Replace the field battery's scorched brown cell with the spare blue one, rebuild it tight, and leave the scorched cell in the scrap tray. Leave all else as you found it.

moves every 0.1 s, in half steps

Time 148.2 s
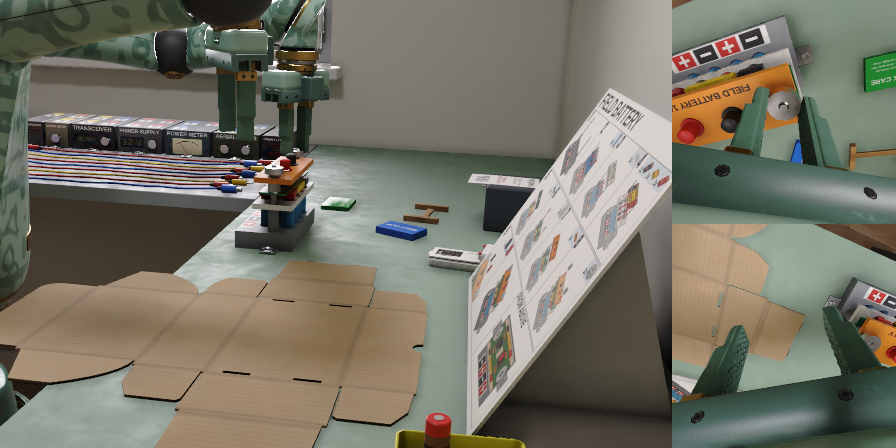C515 R468540500500600500457500590064e476494429 L483559567500600500563501578027e427522608

L500500503501526499500
L500500503501536499500
L500500503501544499500e499518492
L500500503500546500500
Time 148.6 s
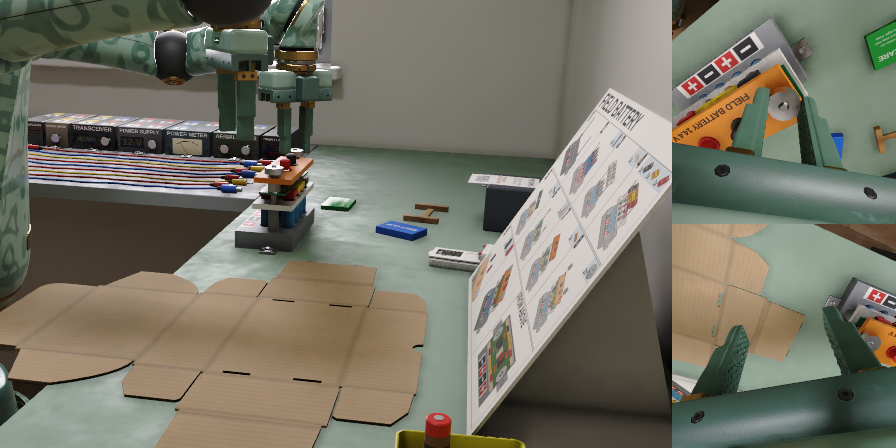C515 R468540500500600500457500590064e476494429 L483559567500600500581500559025e427525607

L500500503500544500500
L500500503501542499500
L499500501501536499500
hold
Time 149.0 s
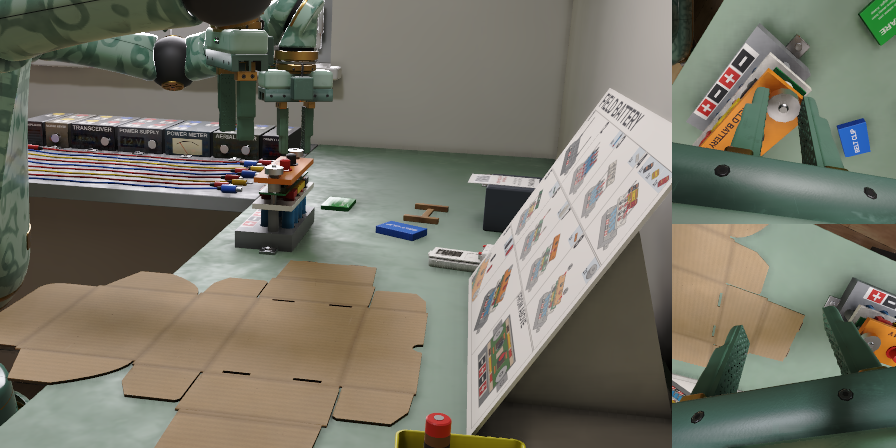C515 R468540500500600500457500590064e476494429 L483559567500600500594500535026e426527606

L500500500501508501500
hold
L500500500500504500500
hold
L500500500500502500518
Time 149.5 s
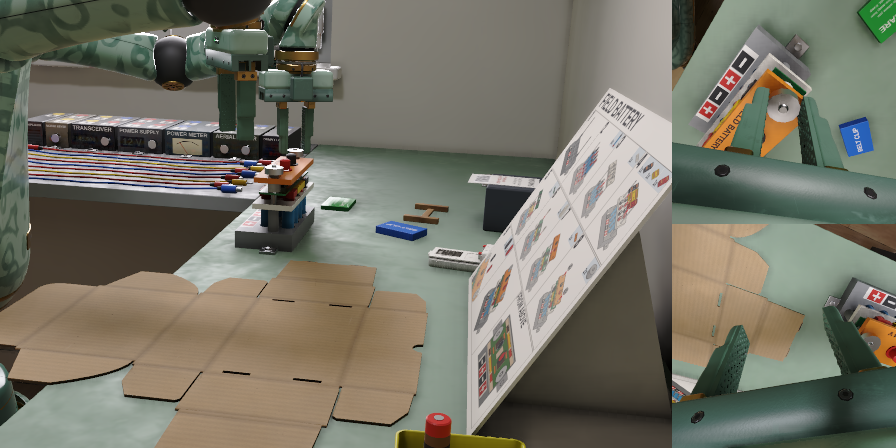C515 R468540500500600500457500590064e476494429 L483559567500600500595500532026e427527606

hold
hold
hold
L499496499
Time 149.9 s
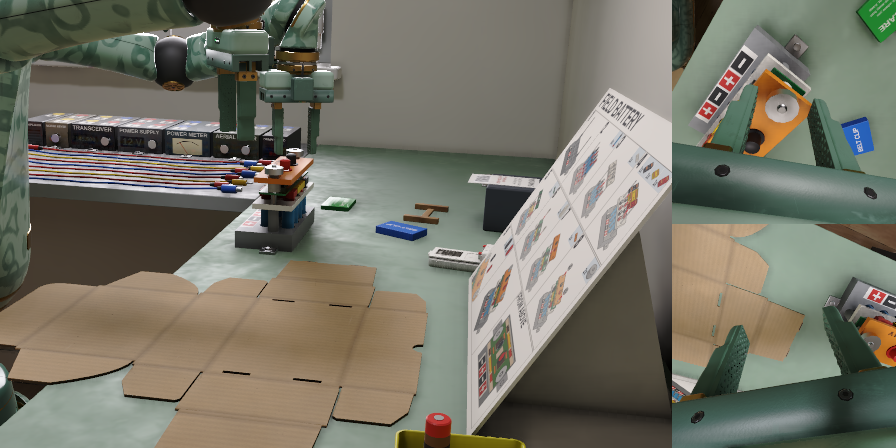C515 R468540500500600500457500590064e476494429 L484559567500600500595500531044e427527606

L499484499
L499470499
L499450499
L497432500500498500520
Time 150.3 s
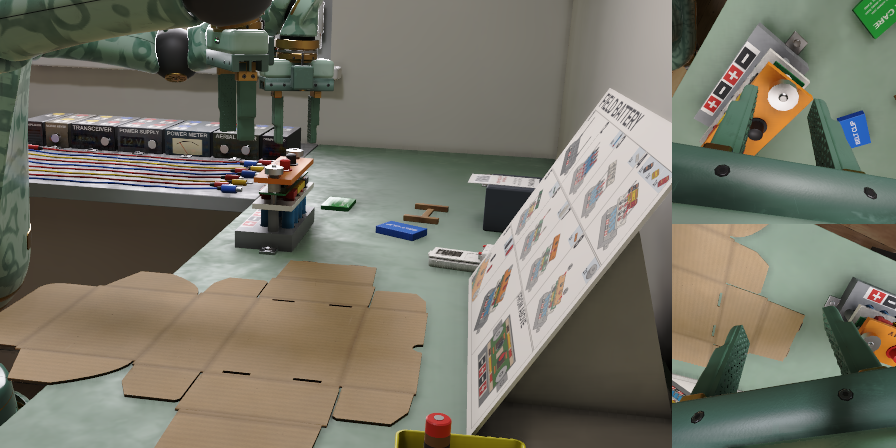C515 R468540500500600500457500590064e476494429 L483555567500600500595500531044e428522607

L499428501500492500500
L499434504500486500500
L500450506500478500500
L501468508500470500500
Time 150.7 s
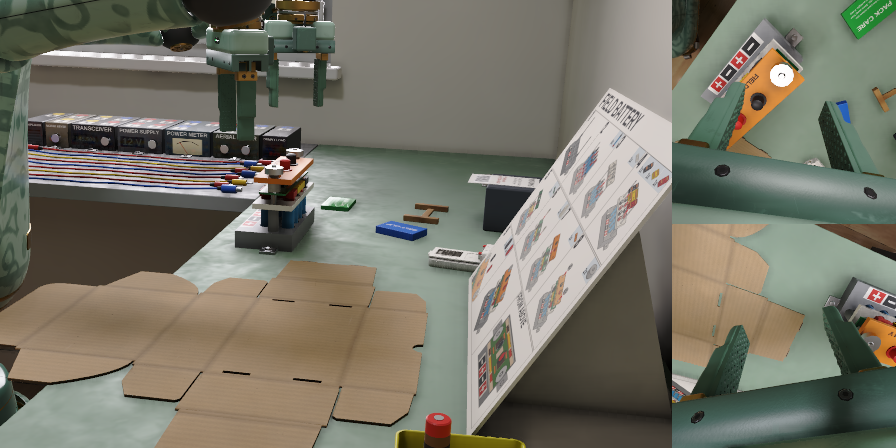C515 R468540500500600500457500590064e476494429 L484539568500600500591500541064e428509608

L499486510500468500500
L501494511500466500500
L501498511499466501500
L499500510500466500500
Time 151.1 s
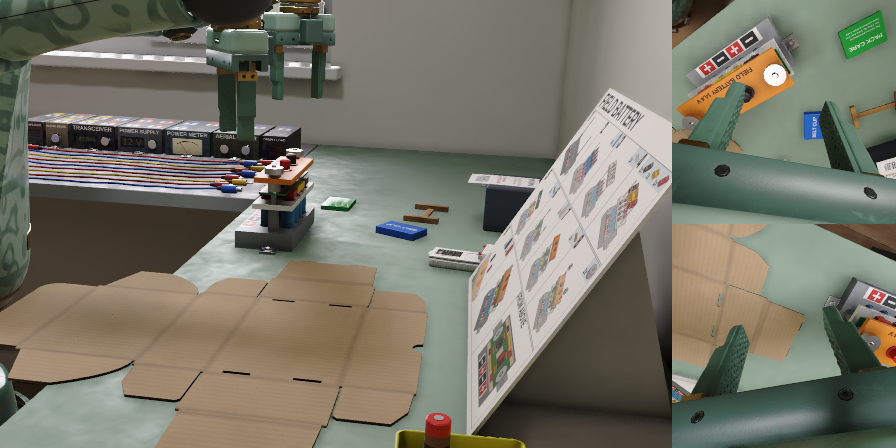C515 R468540500500600500457500590064e476494429 L484537571500600500578500563064e427505609

L499500510500464500500
L502498510500466500500
L501498511500466500500
L499498510500466500500
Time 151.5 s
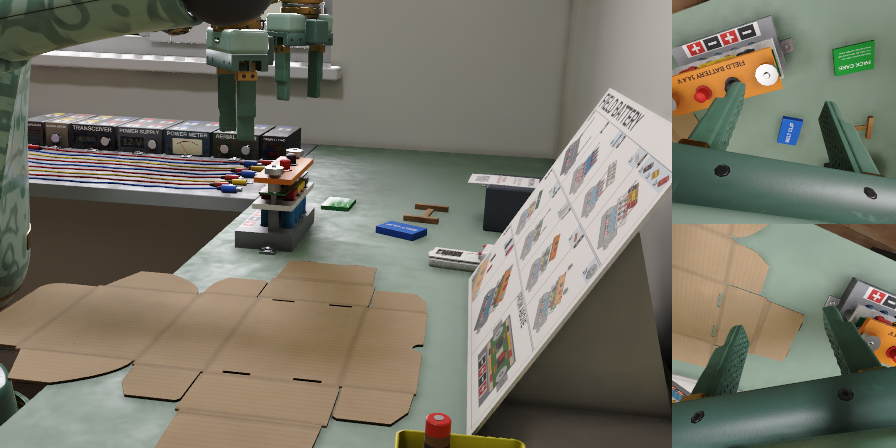C515 R468540500500600500457500590064e476494429 L484538573500600500558500581064e426503611

L499498510500468500500
L501498508500472500500
L500500506500480500500
L500500503500486500500
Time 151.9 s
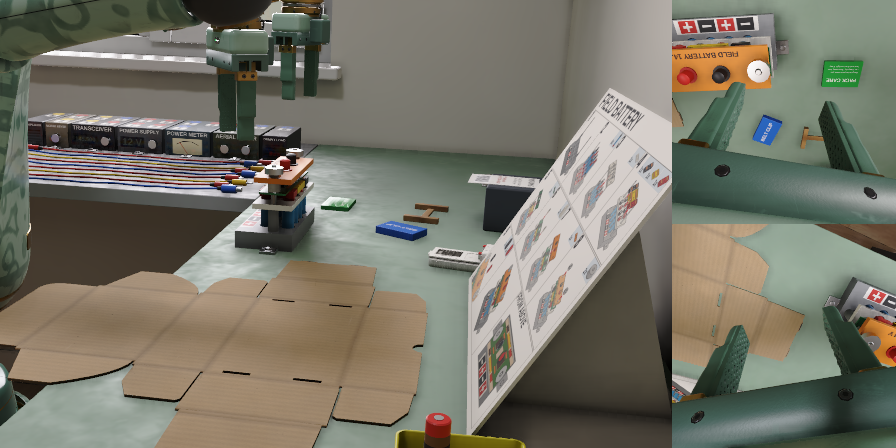C515 R468540500500600500457500590064e476494429 L485538575500600500540500591064e425501612

L499498501
hold
hold
hold
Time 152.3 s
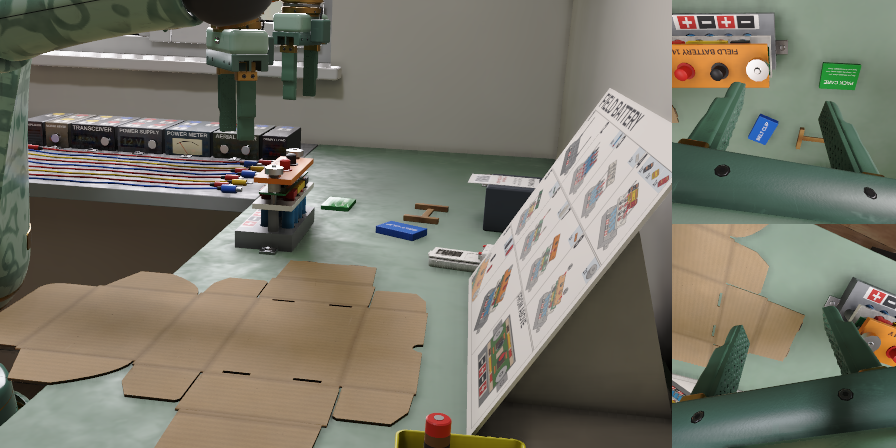C515 R468540500500600500457500590064e476494429 L485538575500600500537500593064e425501612

hold
hold
hold
hold
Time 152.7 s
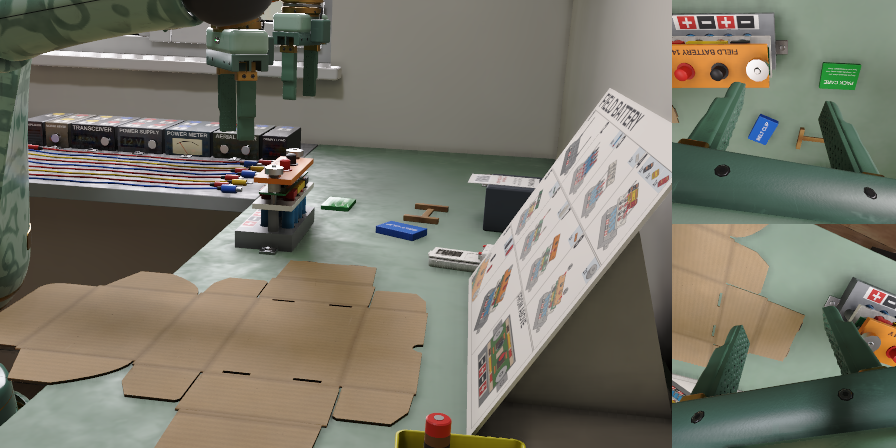C515 R468540500500600500457500590064e476494429 L485538575500600500538500593064e425501612

hold
hold
hold
hold
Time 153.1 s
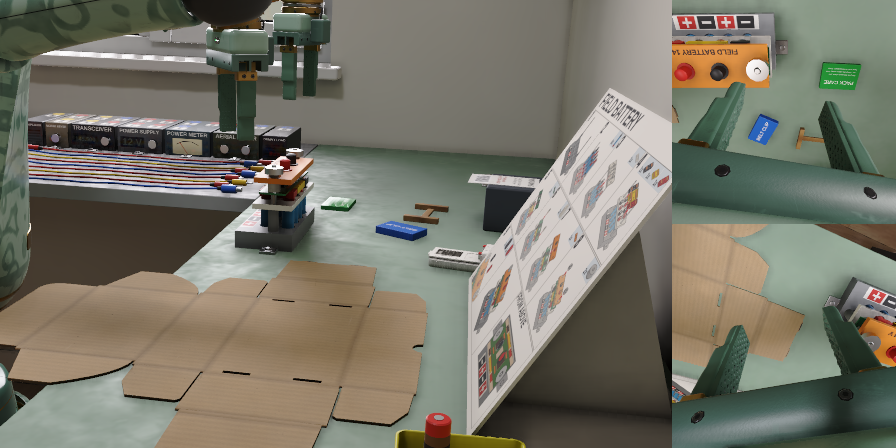C515 R468540500500600500457500590064e476494429 L485538575500600500538500593064e425501612

done
